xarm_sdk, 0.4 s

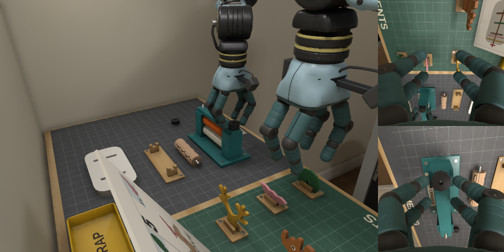R 359 -82 109, 0 0 -100, 96 26 0, 31, tips 19 -23 131, 19 24 131, -19 23 131, -19 -23 131. L 337 201 191, 0 0 -100, 94 33 0, 39, tips 18 28 131, 19 -27 131, -19 -28 131, -19 28 131. Base. Camera 534 510 411, -11 -88 -46, -99 14 -3
right.set_servo_cartesian([359.3, -81.7, 108.9, 179.9, 0.2, 105.4])
right.set_gripper_position(235)
right.move_thumb(18.9, -23.1, 130.9)
right.move_index(18.6, 24.0, 131.3)
right.move_middle(-18.6, 22.6, 131.0)
right.move_ring(-18.6, -22.9, 130.9)
left.set_servo_cartesian([336.6, 201.4, 190.6, -180.0, -0.1, 109.5])
left.set_gripper_position(299)
left.move_thumb(18.5, 28.0, 130.8)
left.move_index(18.6, -27.5, 130.8)
left.move_middle(-18.6, -27.7, 130.8)
left.move_ring(-18.6, 28.0, 130.9)
base.move(0.0, 0.0, 0.0)

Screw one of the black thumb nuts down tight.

right.set_servo_cartesian([373.6, -67.3, 109.6, 180.0, 0.1, 170.5])
right.move_thumb(18.9, -23.2, 130.9)
right.move_index(18.6, 23.4, 131.2)
right.move_middle(-18.6, 23.2, 131.1)
right.move_ring(-18.6, -23.2, 130.9)
left.set_servo_cartesian([336.6, 201.5, 190.5, -180.0, -0.1, 109.5])
left.move_thumb(18.5, 28.2, 130.8)
left.move_index(18.6, -27.7, 130.8)
left.move_middle(-18.6, -27.6, 130.8)
left.move_ring(-18.6, 28.2, 130.9)
base.move(-0.1, -0.2, 0.0)
